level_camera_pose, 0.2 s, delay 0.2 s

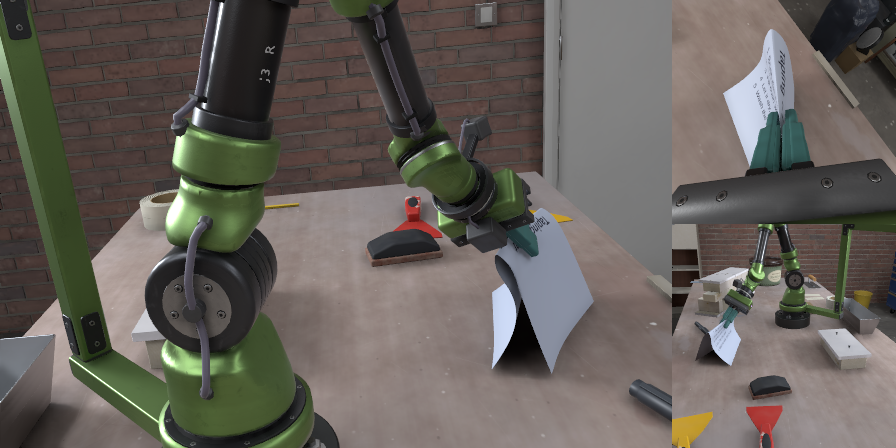R 200 309 745, 58 68 45, 81 -40 -42, 6. Camera 424, -3 33 94, 100 10 0
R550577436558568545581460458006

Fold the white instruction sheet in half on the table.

R556568437565561545575440473003
